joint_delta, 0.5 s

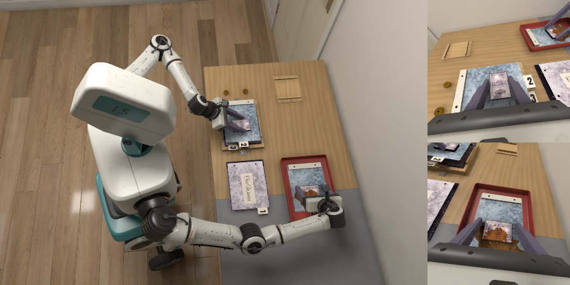R joints 62 27 -30 36 -101 86 -79, 651 -255 824, 18 62 -76, 96 -29 -1, 96. L joints 74 46 -91 129 -151 71 75, 497 102 866, 68 -21 -70, -30 -96 0, 55. Torso joints 310. Base. Camera 108 -504 2193, 17 39 -91, 93 -37 1

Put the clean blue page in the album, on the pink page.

L496499498497494498501490 B500500500
